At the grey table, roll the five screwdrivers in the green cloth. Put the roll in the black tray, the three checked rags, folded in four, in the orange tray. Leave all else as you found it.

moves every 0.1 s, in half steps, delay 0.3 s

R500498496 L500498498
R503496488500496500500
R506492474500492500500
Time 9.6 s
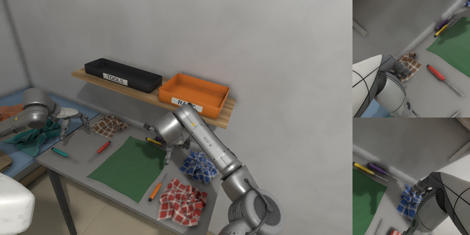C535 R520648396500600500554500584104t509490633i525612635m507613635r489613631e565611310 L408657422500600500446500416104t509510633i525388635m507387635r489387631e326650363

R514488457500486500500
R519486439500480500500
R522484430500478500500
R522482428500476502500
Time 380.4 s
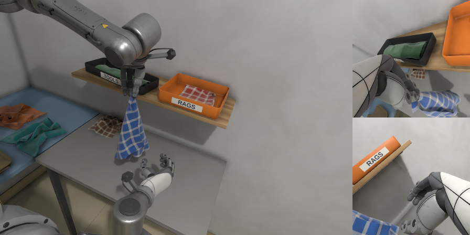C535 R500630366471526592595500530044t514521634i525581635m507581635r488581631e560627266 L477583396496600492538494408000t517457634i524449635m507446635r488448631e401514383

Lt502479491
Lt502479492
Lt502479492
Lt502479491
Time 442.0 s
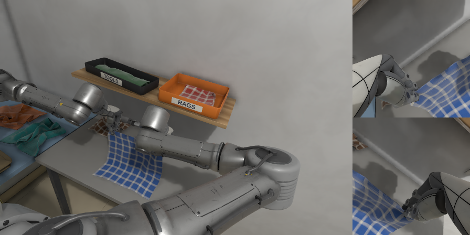C535 R504645395498600496538505593000t517544635i526554636m506551636r489551631e561580314 L453645417498600496462496408000t517458635i526448635m506449636r488448631e355597403

R510528527508500497500t503524490 L510528525510500495500t503475490
R510526525508502497500t503524490 L510526523508500495500t503475490
R510522523508502497500t503524490 L508524523506500497500t503475490
R508520521506500497500t503524490 L508520523506500497500t503475490
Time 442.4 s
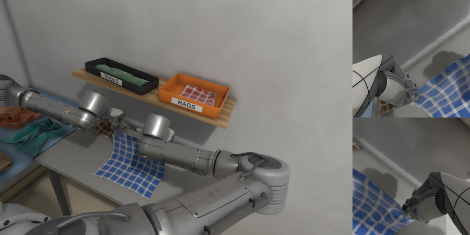C535 R506652401501600502538498593000t517544635i526554636m506551636r489551631e559586315 L456652423500600502462502408000t517458635i526448635m506449636r488448631e356602401

R508518521506500499500t503524490e491514509 L508518521506500497500t503475490
R508516521506500499500t503525490e491508511 L508516521506500499500t503475490
R508514519506500499500t503525490e494514505 L506514519504500498500t503475490
R507510515t503524490e494514505 L505510514504500498500t503475490
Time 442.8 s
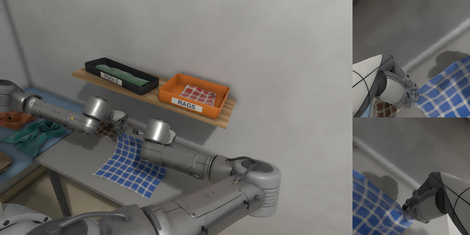C535 R509657407503600506538493592000t517544635i526554636m506551635r489551631e558590316 L458657429502600507462507408000t517458635i526448635m506449636r488448631e357606400

R503506508t503525490 L503506508t503475490
R502500502502500498500t503525490 Lt503475490
Rt503525490 L500498500t503475490
Rt503525490 Lt503475490
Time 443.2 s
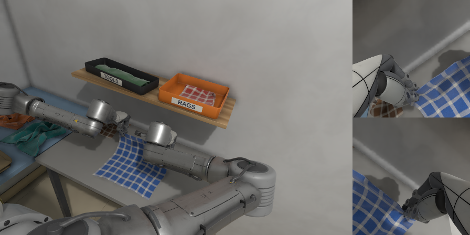C535 R510660411504600509538490592000t517544635i526554636m506551635r489551631e557592317 L460660433503599510462510408000t517458635i526448635m506449636r488448631e359607400

Rt503525490 L498498498t503475490
Rt503525490 Lt503475490
Rt503525490 Lt503475490
R496498496t503525490 L497498494t503475490
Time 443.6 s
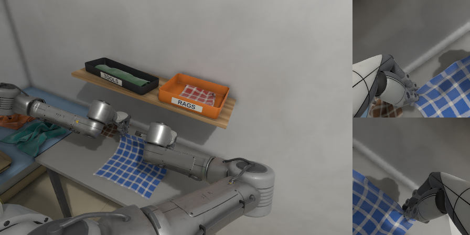C535 R511660411504599510538489592000t517544635i526554636m506551635r489551631e557592317 L460660433503599510462510408000t517458635i526448635m506449636r488448631e359607400

R495496490t503525490 L495496488t503475490
R492494479502500500500t503525490 L490494479502500498500t503475490e492498499
R488492471t503525490 L486492471t503475490
R485492467504500498500t503525490 L485492465504500498500t503475490
R485492467t503525490 L485492463t503475490
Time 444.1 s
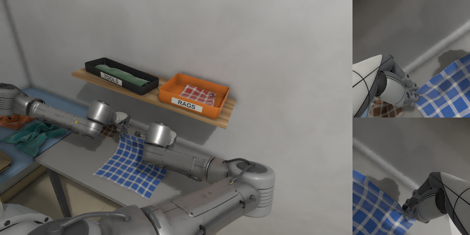C535 R510660409504599510538489592000t517544635i526554636m506551635r489551631e557592316 L459660431504599510462511408000t517458635i526448635m506449636r488448631e358607400

R487494467504500498500t503525490 L485494465504500498500t503475490
R487496467t503525490 L485496465t503475490
R487500467504500498500t503525490e503506492 L485500465504500498500t503475490
R485504467504500496500t503525490 L485504465506500499500t503475490
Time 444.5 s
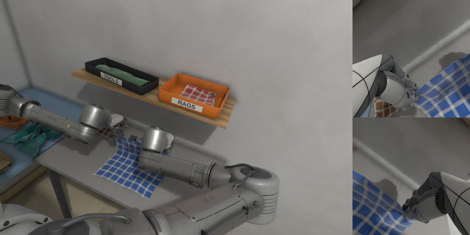C535 R507658403505599513538486592000t517544635i526554636m506551635r489551631e559594313 L456659424505599513462514408000t517458635i526448635m506449636r488448631e355609399

R485506465506500497500t503525490 L485508465506500499500t503475490e491512493
R485506465506500499500t503525490 L485508465506500499500t503475490
R485508465506500499500t503525490 L485508467506500499500t503475490
R487512467506500497500t503525490 L487512467506500497500t503475490
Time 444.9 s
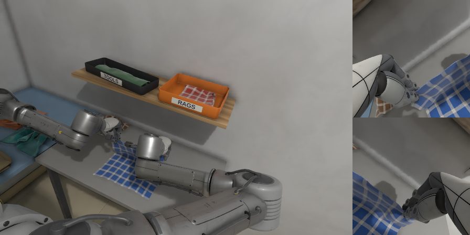C535 R504659396507598517537482591000t517544635i526554636m506551635r489551631e560596310 L453660416507598517462518409000t517458635i526448635m506449636r488448631e352612397

R487516469506500497500t503525490 L487514469506500497500t503475490
R487518469506500497500t503525490 L487518469506500497500t503475490
R487520469506500497500t503525490e497524492 L486520471506500499500t503475490
R486520471506500497500t503525490e497522492 L487522469506500499500t503475490
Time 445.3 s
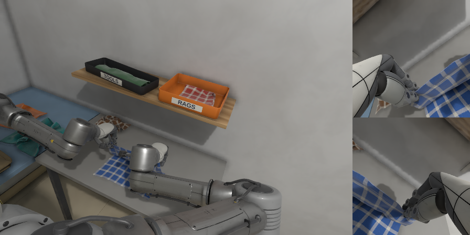C535 R502661390509597521537477590000t517544635i526554636m506551635r489551631e560601307 L451662411509597521463523410000t517458635i526448635m506449636r488448631e350616395

R488522471508500497500t503525490e495526490 L488520471508500497500t503475490
R488522473508500497500t503525490 L488522473508500497500t503475490
R490524473506500497500t503525490 L490522475508500497500t503475490
R490522477506500497500t503525490 L490524477506500497500t503475490e495516488
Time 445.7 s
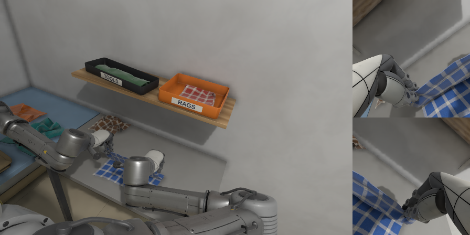C535 R499666385511596526536472589000t517544635i526554636m506551635r489551631e559606305 L448666405510596526463528411000t517458635i526448635m506449636r488448631e348621391

R490524479508500497500t503525490 L490524479506500497500t503475490
R490524479508500497500t503525490 L490524479508500497500t503475490
R492524479508500499500t503525490 L490524479508500499500t503475490
R494522481506500499500t503525490 L492520481506500499500t503475490
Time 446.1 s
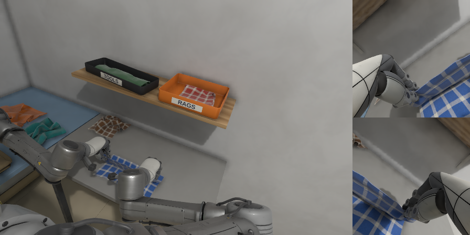C535 R497671380513594531536467587000t517544635i526554636m506551635r489551631e558612302 L447671401513594531464533413000t517458635i526448635m506449636r488448631e347625388

R493520483506500497500t503525490 L493520483504500496500t503475490
R493518485t503525490e494516497 L495520486504502496500t503475490
R493518487504500498500t503525490e494514497 L495520488506502499500t503475490
R495518488504500498500t503525490e494514495 L493518487506500499500t503475490
